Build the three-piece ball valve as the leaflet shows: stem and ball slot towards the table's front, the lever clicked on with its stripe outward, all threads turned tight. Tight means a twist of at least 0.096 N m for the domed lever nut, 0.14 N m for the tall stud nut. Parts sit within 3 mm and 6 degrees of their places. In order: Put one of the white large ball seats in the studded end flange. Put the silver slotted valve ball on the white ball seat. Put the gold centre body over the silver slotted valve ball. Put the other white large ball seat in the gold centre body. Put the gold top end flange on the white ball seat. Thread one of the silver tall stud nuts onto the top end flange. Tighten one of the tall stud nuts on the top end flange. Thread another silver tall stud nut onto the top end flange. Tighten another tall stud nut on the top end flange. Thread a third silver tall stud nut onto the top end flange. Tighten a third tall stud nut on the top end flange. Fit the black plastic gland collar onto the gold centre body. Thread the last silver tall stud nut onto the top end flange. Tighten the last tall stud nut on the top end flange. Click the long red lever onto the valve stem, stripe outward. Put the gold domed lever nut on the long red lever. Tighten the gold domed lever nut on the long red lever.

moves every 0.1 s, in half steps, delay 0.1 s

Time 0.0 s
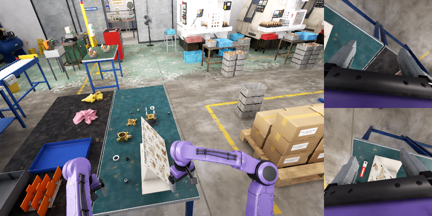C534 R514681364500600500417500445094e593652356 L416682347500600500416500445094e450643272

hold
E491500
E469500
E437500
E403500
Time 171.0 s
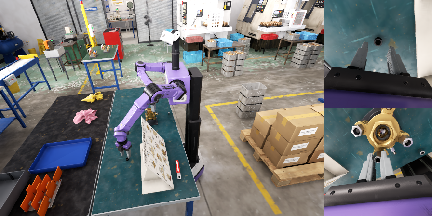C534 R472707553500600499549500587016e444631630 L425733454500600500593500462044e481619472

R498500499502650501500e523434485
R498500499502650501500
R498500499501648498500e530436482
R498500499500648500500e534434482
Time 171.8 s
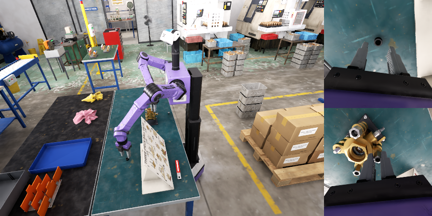C534 R472707553500600500585500448016e454612625 L425733454500600500593500462044e481619472

R498500499500520500500
hold
hold
hold
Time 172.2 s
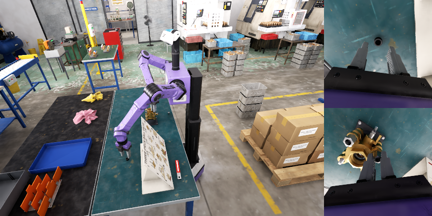C534 R472707553500600500576500435016e455610624 L425733454500600500593500462044e481619472

R498500499500500500513
hold
hold
hold
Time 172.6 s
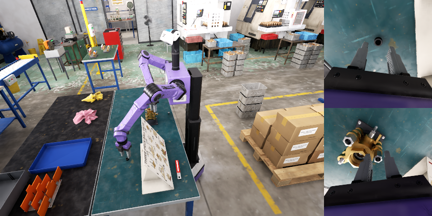C534 R472707553500600500576500435029e455610624 L424733453500600500593500462044e481619472

R501500503500474500500
R501500503500430500500e478532511
R501500503500388500500
R500500500500364500500e460564520
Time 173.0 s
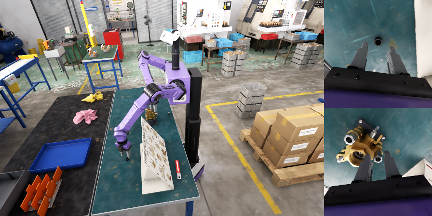C534 R472707553500600500588500452029e452614626 L425733453500600500593500462044e481619472

R500500500500354500500
R500500500500352500500e466572514
R500500500499352502500
R500500500499352502500e474568516
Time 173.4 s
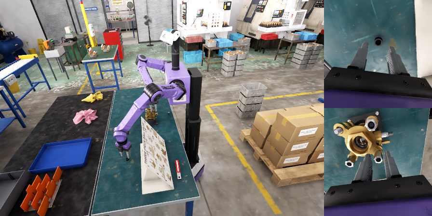C534 R472707553501600500596500529029e447625629 L424733453500600500593500462044e481619472

R500500500499352502500e478568511
R500500500500352500500
R500500500500352500500e486570506
R500500500500350500500
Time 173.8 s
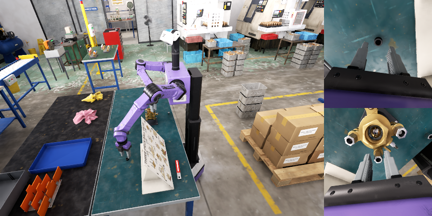C534 R472707553500600500543500590029e443635630 L424733453500600500593500462044e481618472

R500500500499350502500e491566509
R499500502499352502500e494564508
R500500500499352502500
R500500500500352500500e500566500
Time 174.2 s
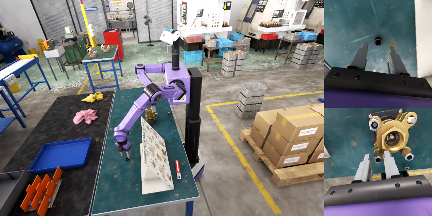C534 R472707553500600500462500593029e442646632 L424733453500600500593500462044e481619472

R502500501500352500500
R502500501500352500500e504566500
R502500501500352500500
R500500500499350502500e510566498
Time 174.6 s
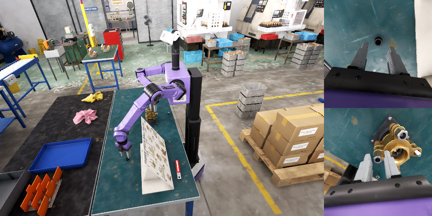C534 R472707553500600500406500535029e442656632 L424733453500600500593500462044e481619472

R500500500499372502500
R500500500500414500500
R500500500500454500500
hold
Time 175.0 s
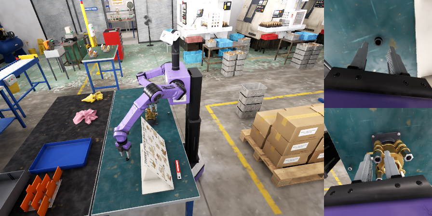C534 R472707553500600500405500470029e444662632 L424733453500600500593500462044e481618472

hold
hold
R500500500500500500471
hold
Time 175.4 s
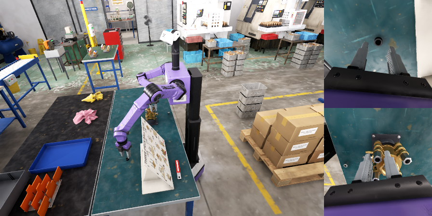C534 R472707553500600500406500466029e444663632 L424733453500600500593500462044e481619472

hold
hold
R497500501500526500500
R497500501500570500500e495476502
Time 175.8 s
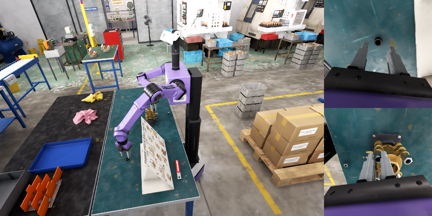C534 R472707553500600500406500466016e444662632 L425733454500600500593500462044e481618472

R497500501500612500500
R497500501500638500500e492446503
R497500501500646500500
R498500499502650501500e496440495
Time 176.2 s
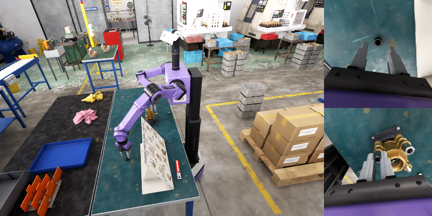C534 R472707553501600499403501523016e442655632 L425733454500600500593500462044e481618472

R498500499502650501500
R498500499502652501500e499434497
R498500499500650500500e502434496
R498500499500650500500
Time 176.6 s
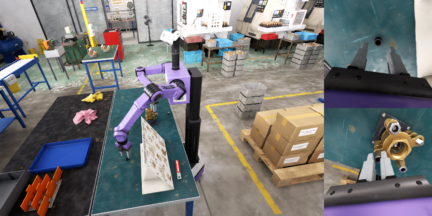C534 R472707553500600500451501587016e442645632 L424733454500600500593500462044e481619472

R498500499500650500500e508432493
R498500499502650501500e510436489
R498500499502650501500
R498500499500650500500e517434489
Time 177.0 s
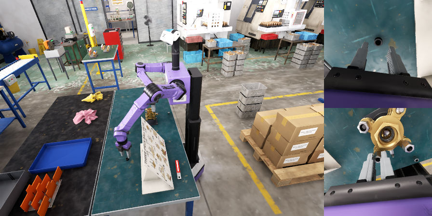C534 R472707553500600500531500595016e443635630 L425733454500600500593500462044e481618472

R498500499500650500500
R498500499500652500500e523436487
R498500499500652500500
R498500499500652500500
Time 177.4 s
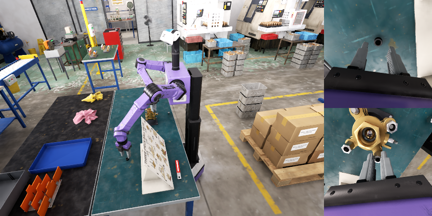C534 R472707553500600500591500541016e447624628 L425733454500600500593500462044e481619472

R498500499500650500500e535432480
R498500499500650500500
R498500499500628500500
R498500499500588500500e527462487
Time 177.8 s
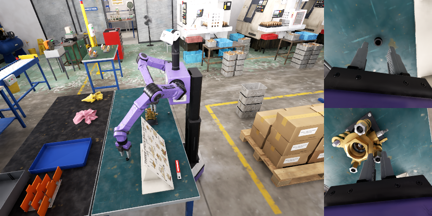C534 R472707553500600500592500461016e453613625 L425733454500600500593500462044e481618472

R498500499500548500500
hold
hold
hold
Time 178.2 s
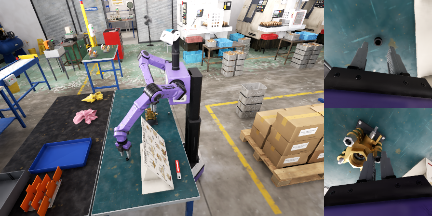C534 R472707553500600500577500436016e455611624 L424733454500600500593500462044e481619472

hold
R498500499500500500513
hold
hold
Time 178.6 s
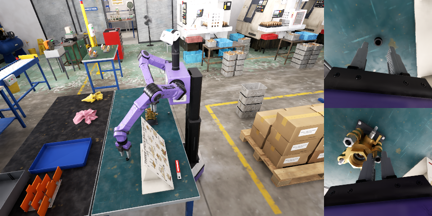C534 R472707553500600500576500435029e455611624 L424733453500600500593500462044e481619472

hold
R501500503500474500500
R501500503500430500500e478532511
R501500503500388500500
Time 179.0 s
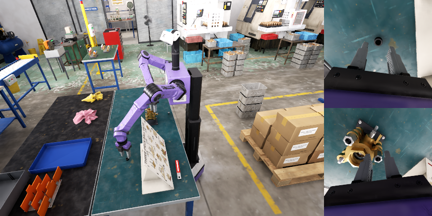C534 R472707553500600500584500445029e454612625 L425733453500600500593500462044e481619472

R500500500500364500500e460564520
R498500499500356500500
R500500500500352500500e466572514
R500500500500352500500
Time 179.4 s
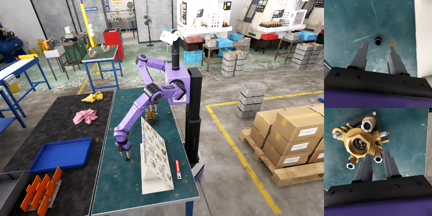C534 R472707553500600500598500519029e448622628 L424733453500600500593500462044e481619472

R502500501499352502500e475570514
R500500500499352502500
R500500500499352502500e482572509
R500500500500350500500
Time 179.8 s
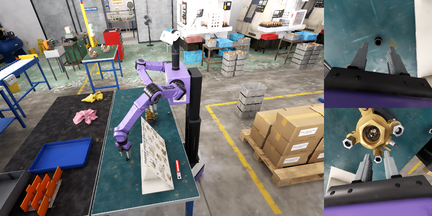C534 R472707553500600500552500585029e444633630 L424733453500600500593500462044e481619472

R500500500500352500500e488570505
R499500502500352500500
R499500502499352502500e494566508
R500500500499362502500
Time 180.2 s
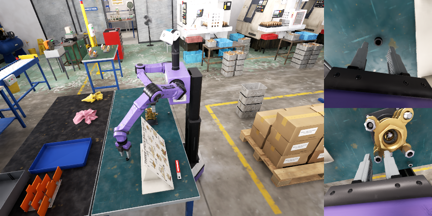C534 R472707553500600500472500596029e442643631 L424733453500600500593500462044e481618472

R500500500499380502500e500552500
R500500500500412500500
hold
R500500500500478500500
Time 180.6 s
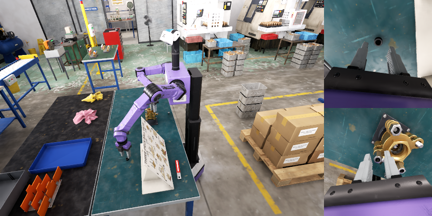C534 R472707553500600500425500566029e442650632 L424733453500600500593500462044e481619472

hold
R502500501500498500471
hold
hold
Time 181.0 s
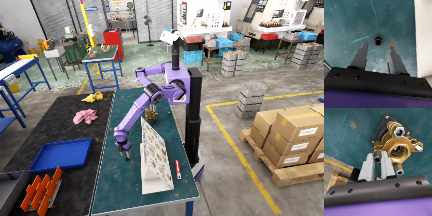C534 R472707553500600500423500564017e442651632 L424733453500600500593500462044e481619472

R499500502
R499500502500526500500
R499500502500570500500e498476499
R499500502500612500500
R499500502500636500500e503448495
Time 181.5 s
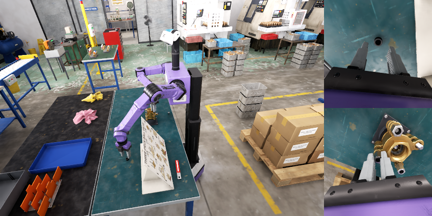C534 R472707553500600500437500578016e442647632 L424733453500600500593500462044e481619472

R500500500500646500500
R500500500500648500500e507434495
R500500500500648500500e511432492
R500500500500648500500e514434491
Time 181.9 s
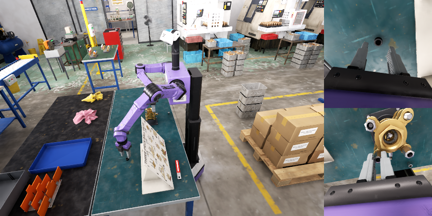C534 R472707553500600499513501599016e443637631 L424733454500600500593500462044e481619472

R500500500500648500500e516434490
R500500500501650498500e520434488
R501500498501642498500
R499500497503628499500e522444484
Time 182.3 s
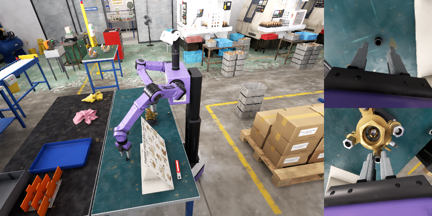C534 R472707553500600499581500558016e446626629 L424733454500600500593500462044e481619472

R499500497502598501500
R499500497500560500500
hold
hold
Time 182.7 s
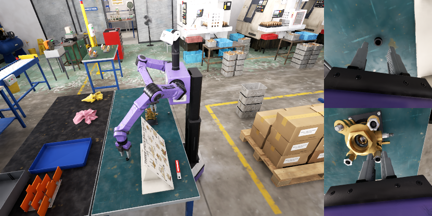C534 R472707553500600500599500511018e448621627 L425733453500600500593500462044e481618472

hold
hold
L502518505
L503534508
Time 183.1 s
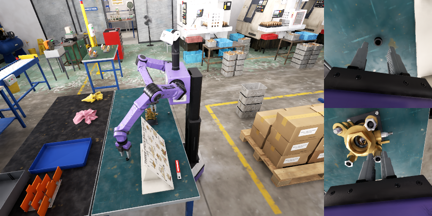C534 R472707553500600500600500509018e448621628 L425733454500600500593500462044e481619472

L503546511
L501546507
L503536504
L501526503
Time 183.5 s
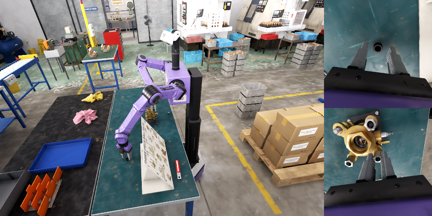C534 R472707553500600500600500509018e448621628 L425740455500600500593500462044e478623472

hold
R497500501500500500511 L499506502500500500460
L498502499500500500460
R499500502 L500502500500500500460
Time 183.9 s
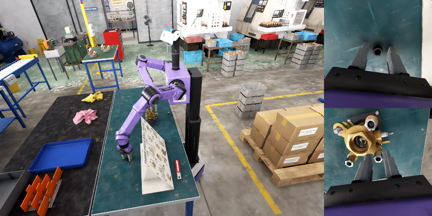C534 R472707553500600500600500509029e448621628 L425742455500600500593500462021e477624472

L500502500500500500490
L502502501500500500490
L500502500500500500490
hold
hold
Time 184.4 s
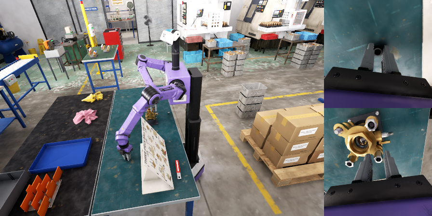C534 R472707553500600500600500509029e448621628 L425742455500600500593500462021e477624472

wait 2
R500490500 L500488500
R500476500 L501474503
R500456500 L501456521500498500500
R499440506500498500500e509472518 L501446546500496500500
R489432530500484500500e500476547 L499448585500492500500
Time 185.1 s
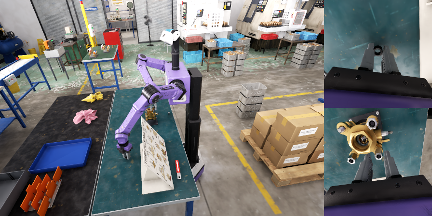C534 R472702553500600500600500509029e449618629 L425737457500600500593500463021e479619473

R474430563502466501500e492486581 L499456619500488500500
R457434600500448500500e485498621 L499466641499486497500
R446436625500438500500e488508649 L498468652501486498500e474444581
R446442630500436500500e498514652 L499470655501486498500e474448586
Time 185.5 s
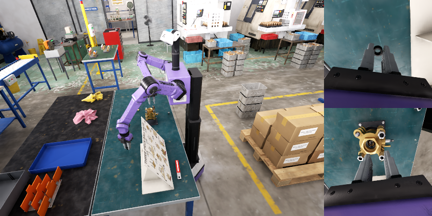C534 R466691566500600499595500532029e447617646 L425731477500600500595500469021e475609484

R454448616502442501500e507516634 L500470653500486500500e478452590
R470466579502460501500 L501470651500484500500e480456595
L501472651502484501500
R495494513 L500472648503486499500
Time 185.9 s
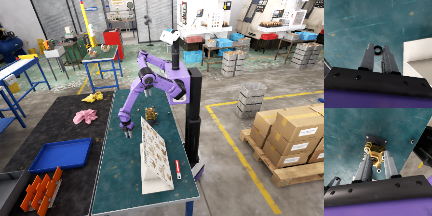C534 R461684581500600499584501555029e448619664 L424726502500600499597500478021e472601500

L500474644503486499500
L499478619501488498500
L501484589500492500500
L500490552
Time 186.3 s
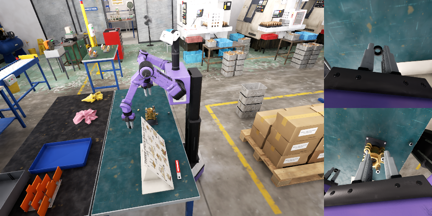C534 R460684581500600500583500556029e448619664 L424722523500600500599500485021e471597514

R500500500
L499498506
hold
hold
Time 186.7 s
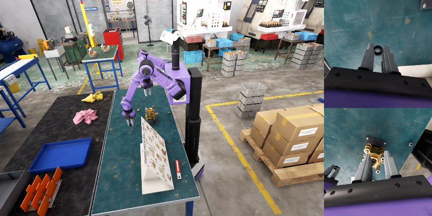C534 R460684581500600500583500555029e449619664 L424721526500600500599500485021e471597516

hold
B497500501
B488500504
B476500510
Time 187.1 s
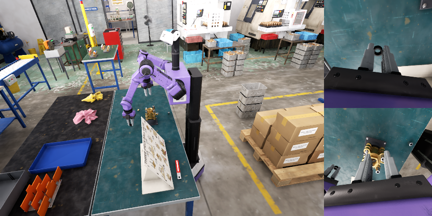C534 R461684581500600500583500556029e450619664 L425722526500600500599500485021e473597516

B463499515
B451499520
B442499522
B436498524
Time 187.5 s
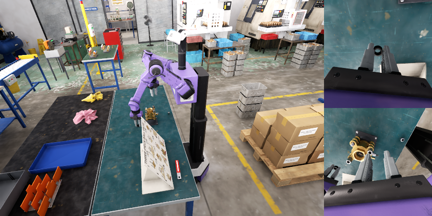C534 R481684579500600500580500560029e465619661 L448721522500600500599500490021e494597515

B433498527
R500500500 L500500500500498500500 B432498526
B434498523
B440499522
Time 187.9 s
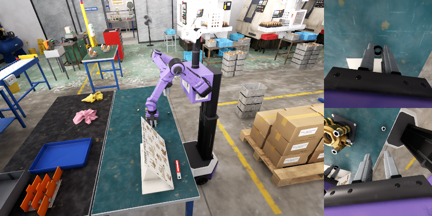C534 R509684578500600500575500566029e487619658 L480721518500600500600500498021e527597515

B448499518
B458499515
B470499512
B483500505
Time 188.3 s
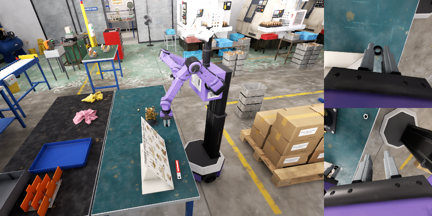C534 R528683579499600500572501569029e501619658 L502721518500600500600500503021e549597516

hold
hold
R494502501
hold
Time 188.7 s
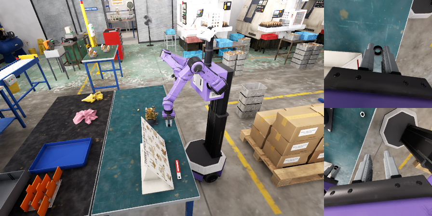C534 R528684579500600500572500569029e503619658 L503721518500600500600500503021e550597517

hold
hold
hold
hold
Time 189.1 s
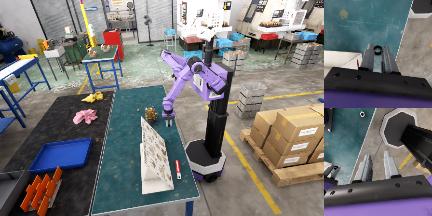C534 R529684579500600500572500569029e503619658 L503721518500600500600500503021e550597517

R488528499501486498511
R477558497502472497500
R459594504501466498500e472582507
R443616512498468499500e474598521
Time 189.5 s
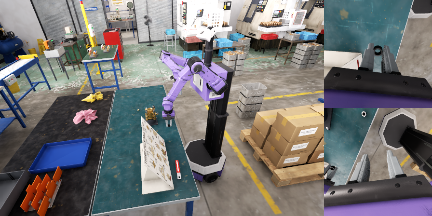C534 R526691579501600501564499577040e500625658 L503721518500600500600500503021e550597517

R430628522497472500500e480602533
R425632528497476500500e487602543
R426632531498478503500e494596541
R427630532498482503500e500594540 Le499500502
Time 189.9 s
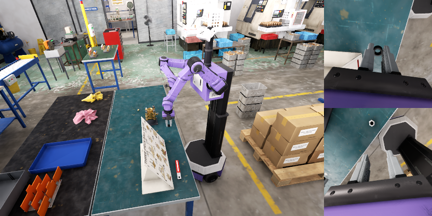C534 R515711582502600500552500585040e498641663 L503721518500600500600500503021e550597517

R433618535500486503500e505580536
R442600533500490503500e507564533
R461566525
hold
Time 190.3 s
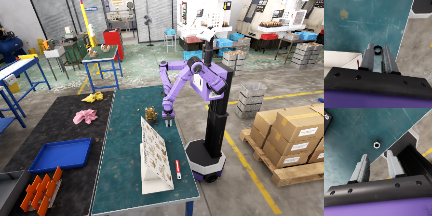C534 R505728587501600500546500589040e498652668 L503721518500600500600500503021e550597517

R494512505
hold
hold
hold
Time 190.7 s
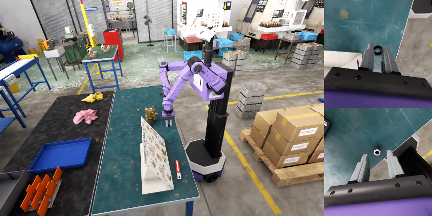C534 R504730588500600500546500589040e499653669 L503721518500600500600500503021e550597517

R498512499500522500500
R500524497500542500500
R501540496500552500500e499518484
R501546496500546500500
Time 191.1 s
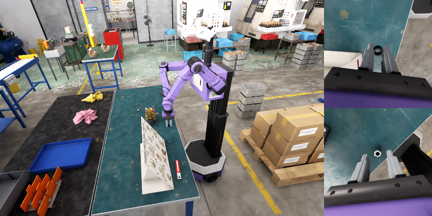C534 R504733588500600500560500580040e498654668 L503721518500600500600500503021e550597517

R501542498500532500500
R500530500
hold
R500508500500502500460
